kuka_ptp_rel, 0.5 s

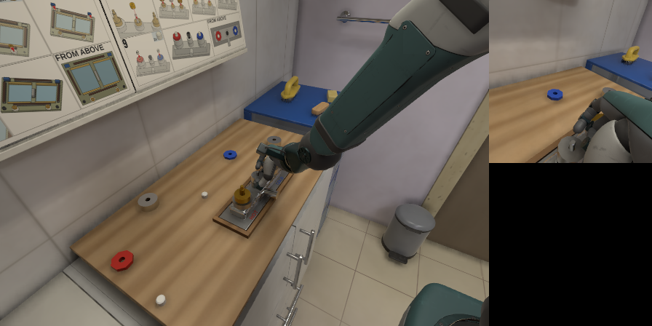R joints 29 15 135 -17 46, 513 -209 125, 47 23 -85, 45 -90 0, 29, tips 16 17 107, 16 78 108, 6 43 72. Torso joints 581. Base. Camera 268 228 553, 43 -67 -61, -85 -52 -2

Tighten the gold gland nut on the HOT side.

PTP_REL {A1 -3.23, A2 -3.70, A3 -3.42, A4 12.60, A5 -14.10}
GRIP(29.4)
SET_middle({middle_x 0.0, middle_y 0.0, middle_z -1.3})
